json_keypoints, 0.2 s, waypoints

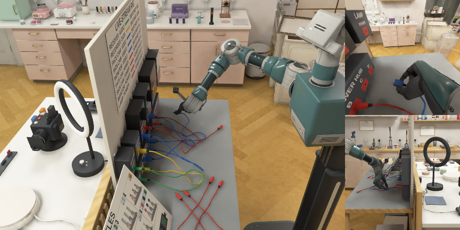R 537 -415 58, 52 -30 -80, -49 -87 1, 6, tips 16 32 124, 15 61 125, 7 45 62, -10 43 56, -22 42 51. Base. Camera 576 896 972, 0 -81 -58, -100 3 -3
{"arm": {"points": [474.0, -378.6, 153.8, 542.9, -403.4, 57.9, 530.3, -425.9, 58.2], "thumb": [15.6, 31.9, 124.0], "index": [15.4, 60.9, 125.2], "middle": [6.8, 44.7, 62.5], "ring": [-10.0, 43.3, 56.0], "little": [-21.5, 41.9, 51.3]}, "base": [0.0, 0.0, 0.000]}

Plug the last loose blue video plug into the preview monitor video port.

{"arm": {"points": [471.0, -379.0, 160.1, 538.8, -405.2, 64.1, 529.3, -422.8, 64.3], "thumb": [17.5, 54.3, 115.9], "index": [19.4, 38.2, 116.2], "middle": [6.7, 44.3, 62.9], "ring": [-10.5, 42.8, 55.6], "little": [-21.1, 41.9, 51.4]}, "base": [0.0, 0.1, 0.000]}
